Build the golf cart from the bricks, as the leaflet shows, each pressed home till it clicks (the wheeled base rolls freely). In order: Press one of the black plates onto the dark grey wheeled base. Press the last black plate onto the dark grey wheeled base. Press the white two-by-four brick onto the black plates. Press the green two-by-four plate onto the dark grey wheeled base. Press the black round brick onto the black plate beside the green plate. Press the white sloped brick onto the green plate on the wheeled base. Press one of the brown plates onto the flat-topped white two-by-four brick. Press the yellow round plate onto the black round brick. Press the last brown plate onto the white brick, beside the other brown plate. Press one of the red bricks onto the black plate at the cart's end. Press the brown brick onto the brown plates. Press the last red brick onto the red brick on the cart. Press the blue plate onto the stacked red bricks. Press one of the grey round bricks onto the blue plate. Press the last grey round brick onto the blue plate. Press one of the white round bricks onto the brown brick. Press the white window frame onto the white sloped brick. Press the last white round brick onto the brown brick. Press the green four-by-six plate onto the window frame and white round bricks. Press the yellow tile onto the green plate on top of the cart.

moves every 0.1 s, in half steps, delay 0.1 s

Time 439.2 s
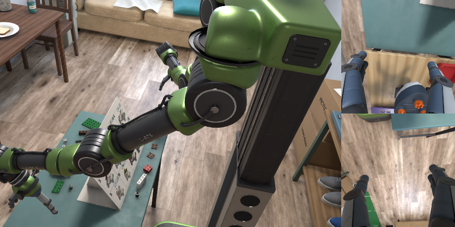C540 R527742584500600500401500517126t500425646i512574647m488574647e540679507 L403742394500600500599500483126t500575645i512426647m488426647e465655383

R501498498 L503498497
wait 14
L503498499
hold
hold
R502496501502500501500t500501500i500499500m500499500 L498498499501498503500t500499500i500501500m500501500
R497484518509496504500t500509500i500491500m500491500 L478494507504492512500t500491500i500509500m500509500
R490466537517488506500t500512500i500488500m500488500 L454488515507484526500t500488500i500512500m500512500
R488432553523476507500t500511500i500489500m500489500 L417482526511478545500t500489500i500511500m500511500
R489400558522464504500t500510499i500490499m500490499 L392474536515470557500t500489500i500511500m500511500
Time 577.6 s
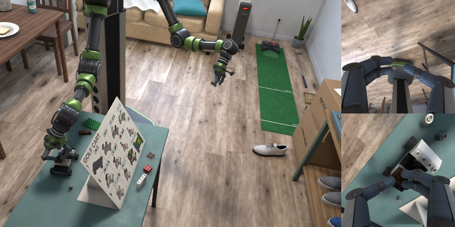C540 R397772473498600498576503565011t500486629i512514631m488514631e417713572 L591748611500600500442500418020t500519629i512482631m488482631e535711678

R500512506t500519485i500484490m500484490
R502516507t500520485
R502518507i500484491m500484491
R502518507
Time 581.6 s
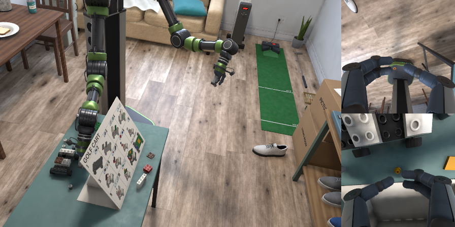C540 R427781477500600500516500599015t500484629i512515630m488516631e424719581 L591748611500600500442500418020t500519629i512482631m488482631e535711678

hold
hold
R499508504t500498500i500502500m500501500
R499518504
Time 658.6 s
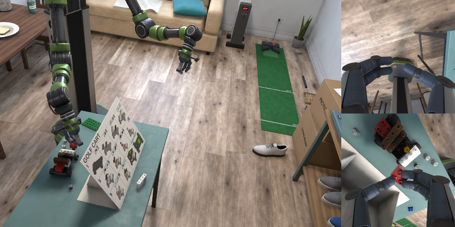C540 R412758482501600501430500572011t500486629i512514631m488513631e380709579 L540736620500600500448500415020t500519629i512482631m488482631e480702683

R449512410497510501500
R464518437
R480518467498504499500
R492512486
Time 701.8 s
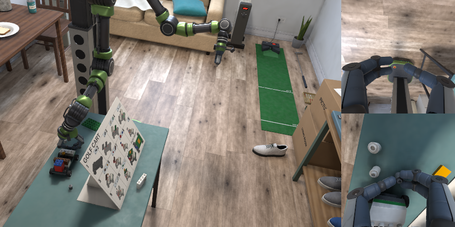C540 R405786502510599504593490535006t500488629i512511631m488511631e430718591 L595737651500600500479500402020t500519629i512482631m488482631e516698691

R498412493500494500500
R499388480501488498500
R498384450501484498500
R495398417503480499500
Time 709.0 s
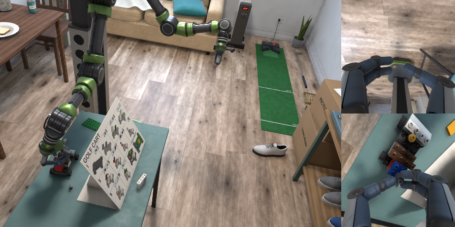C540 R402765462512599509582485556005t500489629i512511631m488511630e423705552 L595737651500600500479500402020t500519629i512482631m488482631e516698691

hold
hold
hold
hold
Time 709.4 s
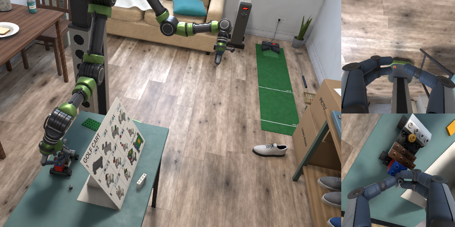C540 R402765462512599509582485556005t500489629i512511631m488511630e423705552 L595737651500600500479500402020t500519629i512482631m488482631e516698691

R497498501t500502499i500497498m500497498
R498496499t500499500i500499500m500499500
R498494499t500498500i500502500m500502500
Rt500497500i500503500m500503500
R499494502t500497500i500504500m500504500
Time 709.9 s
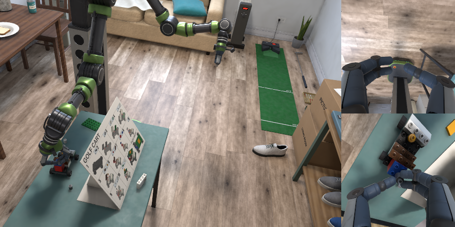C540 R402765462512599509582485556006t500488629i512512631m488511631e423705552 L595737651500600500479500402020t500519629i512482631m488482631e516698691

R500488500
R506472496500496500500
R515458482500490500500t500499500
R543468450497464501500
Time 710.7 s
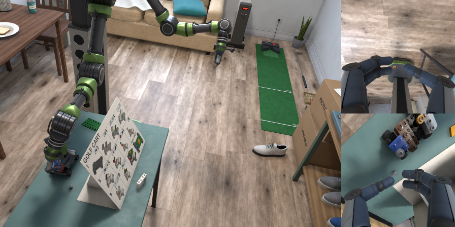C540 R411762451508599511560486579014t500484629i512516631m488515631e426701544 L595737651500600500479500402020t500519629i512482631m488482631e516698691

R517584483494462500500
R505556498
R499530502
R499512502
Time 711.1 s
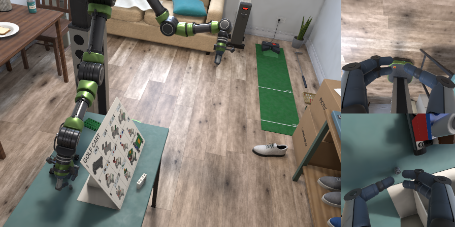C540 R416777445503599511534489593014t500484629i512516631m488515631e426696539 L595737651500600500479500402020t500519629i512482631m488482631e516698691

hold
R499500502
hold
hold
R499500502t500496500i500503499m500504499
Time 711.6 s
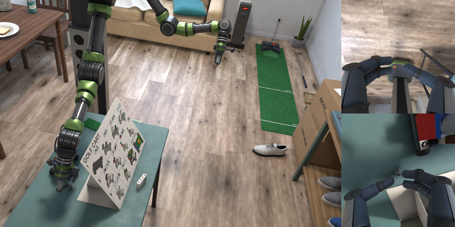C540 R416779445504599510534489594014t500484629i512516631m488515631e426696539 L595737651500600500479500402020t500519629i512482631m488482631e516698691

R499504502m500504499
R500512500m500503500
R499518502
R499524502
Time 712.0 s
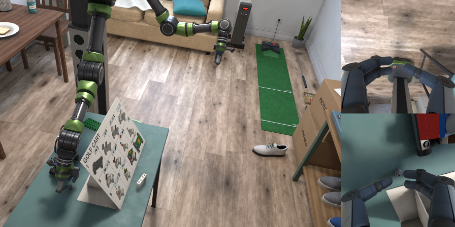C540 R416780445504599510534489594021t500480629i512518630m488519630e426696538 L595737651500600500479500402020t500519629i512482631m488482631e516698691

R499524502
R499522502
R499516504
hold
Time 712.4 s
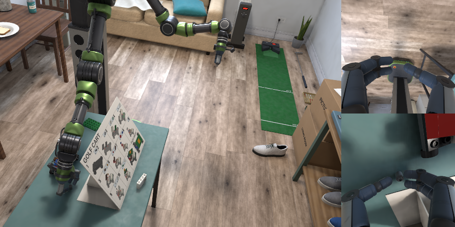C540 R416785445504599510534489594021t500480629i512519630m488519631e426693535 L595737651500600500479500402020t500519629i512482631m488482631e516698691

R499502504
hold
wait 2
Rt500505500i500495500m500495500
hold
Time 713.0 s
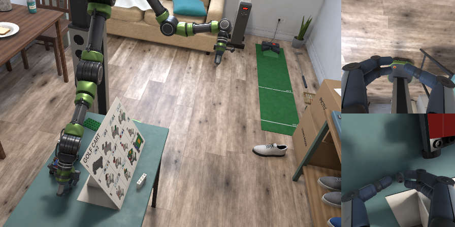C540 R416786445504599510534489594021t500480629i512519630m488519631e426692535 L595737651500600500479500402020t500519629i512482631m488482631e516698691

Rm500495500
Rt500505500i500495500m500495500
Rt500505500i500495500m500495500
Ri500495500m500495500
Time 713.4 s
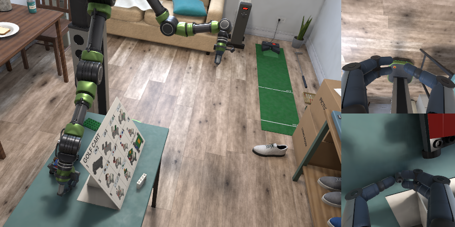C540 R416786445504599510534489594009t500486629i512513630m488513631e426692535 L595737651500600500479500402020t500519629i512482631m488482631e516698691

Rt500501500i500499500m500499500
Rt500502499i500499499m500499499
Rt500502498
Rt500504498i500497499m500497499
Rm500497499
hold
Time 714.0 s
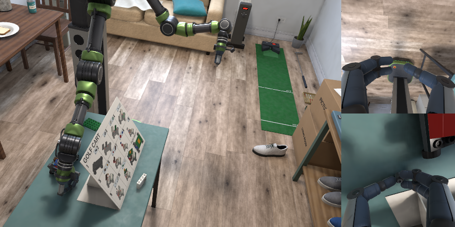C540 R416786445504599510534489594006t500488629i512511631m488511631e426692535 L595737651500600500479500402020t500519629i512482631m488482631e516698691

hold
R499476502
R497452501
R497414503500506500500
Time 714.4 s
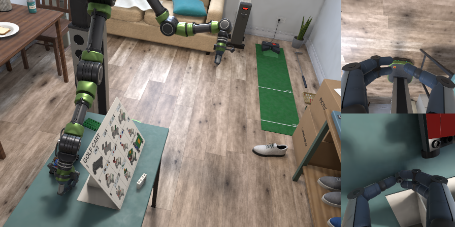C540 R416784445504599510534489594006t500488629i512511631m488511631e426693535 L595737651500600500479500402020t500519629i512482631m488482631e516698691

R491386507500514500500
R482368519500520500500
R469368535502524501500
R451394563502526501500
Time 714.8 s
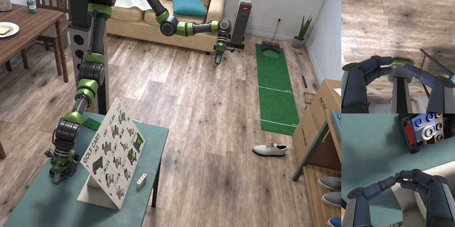C540 R415765446504600509541490591006t500488629i512511631m488511631e426699542 L595737651500600500479500402020t500519629i512482631m488482631e516698691

R433426586503526499500
R425470598503524499500
R426504594503520499500
R446532569
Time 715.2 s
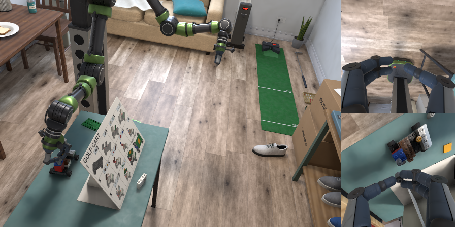C540 R406754458506599508552490585006t500488629i512511631m488511631e424706553 L595737651500600500479500402020t500519629i512482631m488482631e516698691

R468546539502506501500
R487540517
R495526507
R499512504
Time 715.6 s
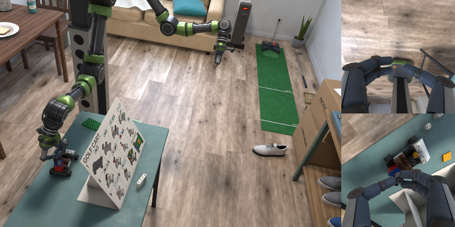C540 R399761466506599509557489581006t500488629i512511631m488511631e423709560 L595737651500600500479500402020t500519629i512482631m488482631e516698691

hold
hold
hold
R499500502
hold
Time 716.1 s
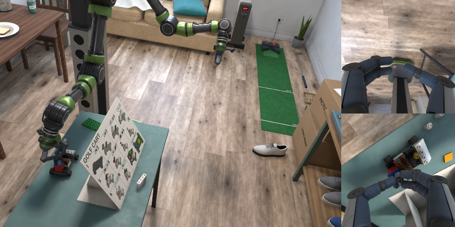C540 R399762467506599509557489581006t500488629i512511631m488511631e423710560 L595737651500600500479500402020t500519629i512482631m488482631e516698691

hold
hold
R498498499503502499500
R499498497505502498500
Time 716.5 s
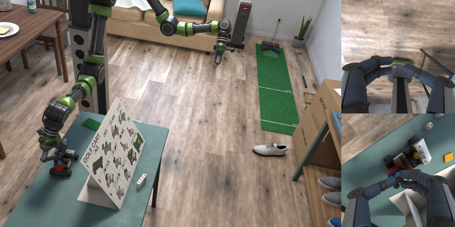C540 R399762467506599509557489581006t500488629i512511631m488511631e423710560 L595737651500600500479500402020t500519629i512482631m488482631e516698691

R499502497
R500506500
R499506502
hold
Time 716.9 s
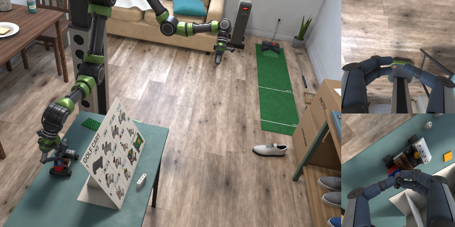C540 R399763466507599512558486581006t500488629i512511631m488511631e422709558 L595737651500600500479500402020t500519629i512482631m488482631e516698691

R499502504
R497504503
hold
hold
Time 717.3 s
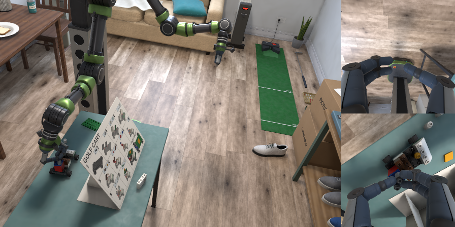C540 R399764466507599512558486581006t500488629i512511631m488511631e423709558 L595737651500600500479500402020t500519629i512482631m488482631e516698691

R499498502
hold
hold
R499504502t500504498i500496497m500496498
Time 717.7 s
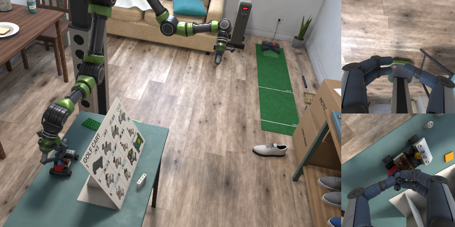C540 R399764466507599512558486581006t500488629i512511631m488511631e422709558 L595737651500600500479500402020t500519629i512482631m488482631e516698691

R499508504t500505498i500495497
R499510504503500499500m500495498
R499512504505500498500m500495498
R499510504506500496500
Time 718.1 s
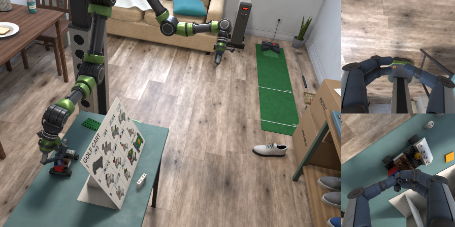C540 R399765466507599512558486580005t500489629i512511630m488511631e422709558 L595737651500600500479500402020t500519629i512482631m488482631e516698691

R499506504506500496500
R499506504
hold
hold
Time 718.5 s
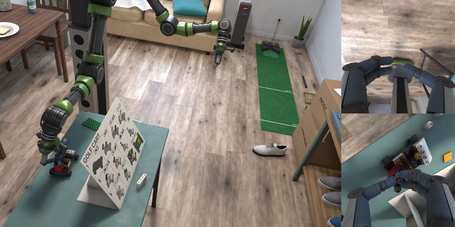C540 R399765466509599515557483580005t500489629i512511630m488511631e422708556 L595737651500600500479500402020t500519629i512482631m488482631e516698691

hold
hold
R499502504t500502499i500497499m500497499
R499498502t500499500i500499500m500499500
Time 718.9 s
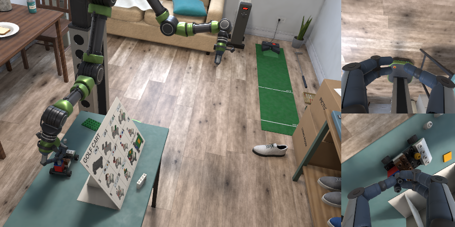C540 R399765466509598515557483580005t500489629i512511630m488511631e422708556 L595737651500600500479500402020t500519629i512482631m488482631e516698691

R499496502t500498500i500501500m500501500
R499494502t500497500i500503500m500503500
Rt500497500i500504500m500504500
R499490504
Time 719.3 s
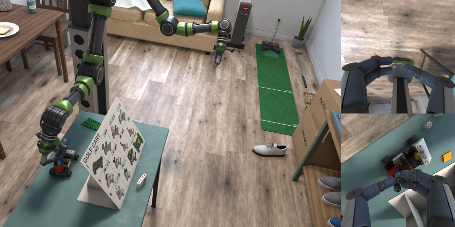C540 R399765466509598515557482580009t500486629i512513631m488513631e422708556 L595737651500600500479500402020t500519629i512482631m488482631e516698691

R498474506
R496456516500504500500t500499500
R494446551498516499500
R489450592497530501500
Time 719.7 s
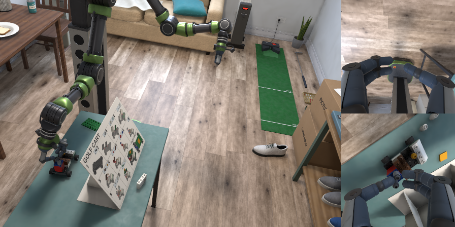C540 R399761467509598515558482580014t500484629i512515631m488515631e422708557 L595737651500600500479500402020t500519629i512482631m488482631e516698691

R485468625495544502500
R483488641494552504500
R481524640496556505500
R480556627496556505500
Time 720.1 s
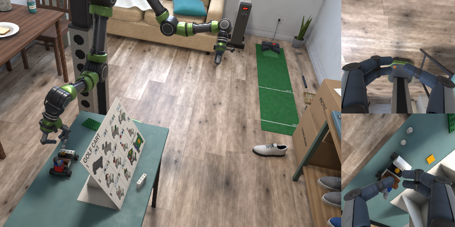C540 R397755487511599509577486563014t500484629i512515631m488515631e424714573 L595737651500600500479500402020t500519629i512482631m488482631e516698691

R479586595498550506500
R484602560499542504500
R489596530499528504500
R493578512
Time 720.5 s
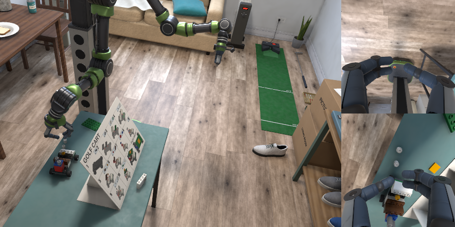C540 R394770502510599504592489538014t500484629i512515631m488515631e428718589 L595737651500600500479500402020t500519629i512482631m488482631e516698691

R496550505
R499526504
R499512502500500500500
hold
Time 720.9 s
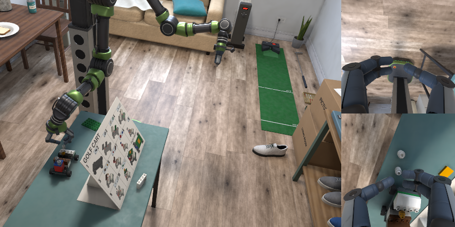C540 R393778503509599503593490535014t500484629i512515631m488515631e428718590 L595737651500600500479500402020t500519629i512482631m488482631e516698691

hold
hold
R499502504t500496501i500504500m500504500
R499504504
R498512506
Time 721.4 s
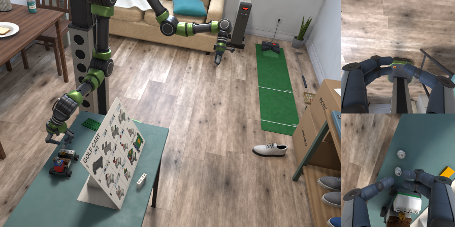C540 R393779503509599503593490535017t500482629i512517631m488517631e428718590 L595737651500600500479500402020t500519629i512482631m488482631e516698691

R499520504t500498500
R499526504
R497526501
R498522499
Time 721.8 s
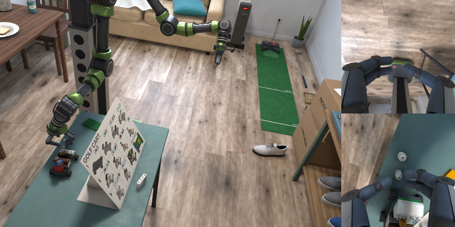C540 R393783504510599504593490535022t500480630i512519631m488519631e428718590 L595737651500600500479500402020t500519629i512482631m488482631e516698691

R497518501
hold
R499504502
hold
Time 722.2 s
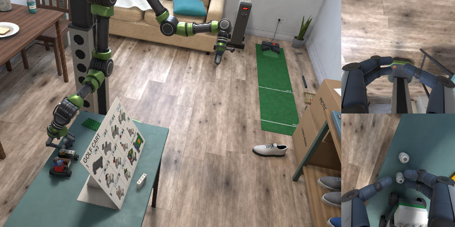C540 R393786503509599503593490535022t500480630i512519631m488519631e428718590 L595737651500600500479500402020t500519629i512482631m488482631e516698691

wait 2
Rt500505500i500495500m500495500
Rm500494500
Rt500505500i500495500
Rt500505500i500495500m500494500
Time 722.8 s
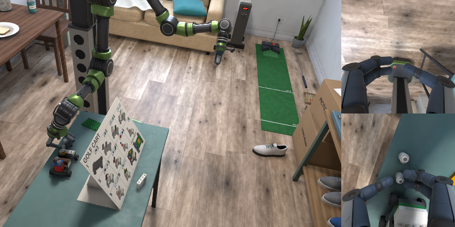C540 R393786503509599503593490535016t500483630i512516631m488516631e428718590 L595737651500600500479500402020t500519629i512482631m488482631e516698691

Rt500505500i500495500m500494500
Rt500505500i500495500m500494500
Rt500501499i500499499m500499499
Rt500502498i500498499m500498498
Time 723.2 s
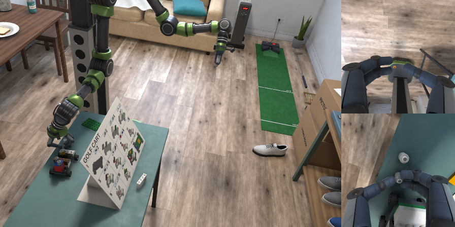C540 R393786503509599503593490535007t500487630i512512631m488510632e428718590 L595737651500600500479500402020t500519629i512482631m488482631e516698691

Rt500503497i500498498
Rt500504498m500497498
hold
hold
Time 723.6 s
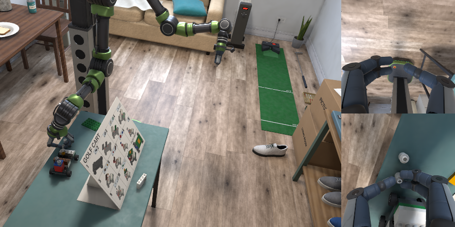C540 R393786503509599503593490535006t500487629i512512631m488510631e428718590 L595737651500600500479500402020t500519629i512482631m488482631e516698691

R499476502
R499452502500502500500
R500416500500514500500
R500392494502526501500
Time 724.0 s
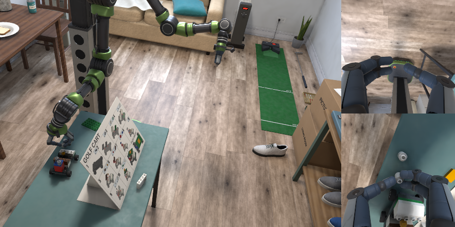C540 R393781504509599503593490534006t500488629i512512631m488510631e428718590 L595737651500600500479500402020t500519629i512482631m488482631e516698691

R510388467502542501500
R525400435503552499500
R539434402503560499500
R547464381503562499500
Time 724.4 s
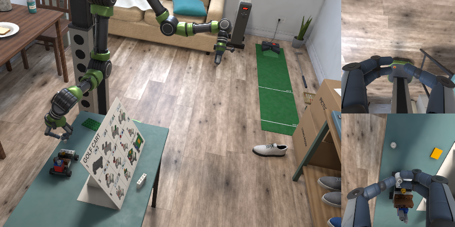C540 R396763497510600501599490510006t500488629i512512631m488510631e427717584 L595737651500600500479500402020t500519629i512482631m488482631e516698691

R550488378503556499500
R547496387503548499500
R538502412502534501500
R526506437500522500500
